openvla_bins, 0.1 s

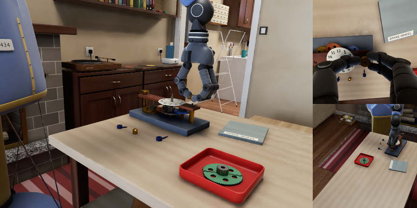R 119 -15 756, -4 97 26, 64 22 -74, 15, tips 0 -21 159, 15 13 160, -15 18 160. Camera 278, 4 -97 -26

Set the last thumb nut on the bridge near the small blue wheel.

128 128 128 128 128 128 0 128 128 128 128 128 128 128 128 128
